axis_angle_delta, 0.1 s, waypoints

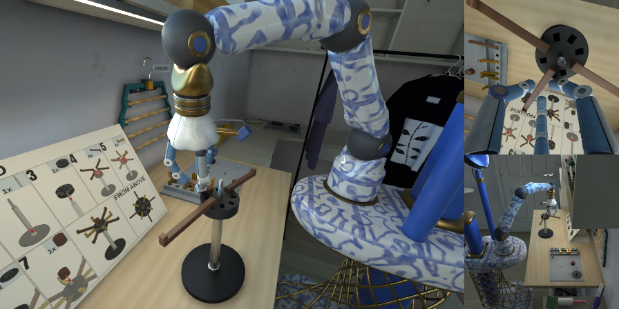R 443 333 1084, 2 -17 -99, 29 94 -15, 27, tips 0 -21 147, 19 11 147, -19 11 147. Base. Camera 278 676 1316, 24 -88 -41, -95 -30 9

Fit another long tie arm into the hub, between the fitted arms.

position: 0.0 -1.2 1.5; gripper: 2.7; thumb: 0.0 0.0 0.0; index: 0.1 0.0 0.0; middle: 0.1 0.0 0.0
base: 0.0 0.0 0.0
